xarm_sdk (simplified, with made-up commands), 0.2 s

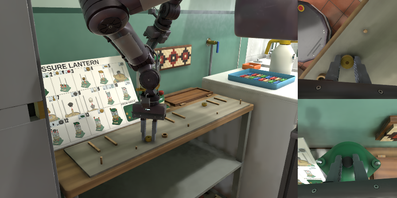R 587 32 282, 58 4 -81, 8 -100 0, 21. L 329 250 26, -7 10 -99, 81 58 0, 25. Base. Camera -243 740 433, 72 -61 -33, -65 -76 0
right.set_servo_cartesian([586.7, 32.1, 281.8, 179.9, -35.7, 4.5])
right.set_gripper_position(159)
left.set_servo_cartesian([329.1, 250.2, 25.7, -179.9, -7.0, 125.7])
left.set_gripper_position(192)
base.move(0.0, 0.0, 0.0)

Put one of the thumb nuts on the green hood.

right.set_servo_cartesian([587.3, 32.4, 279.9, 179.9, -35.7, 4.6])
right.set_gripper_position(275)
left.set_servo_cartesian([331.0, 249.0, 41.8, -179.8, -6.9, 126.2])
left.set_gripper_position(139)
base.move(0.0, 0.1, 0.0)
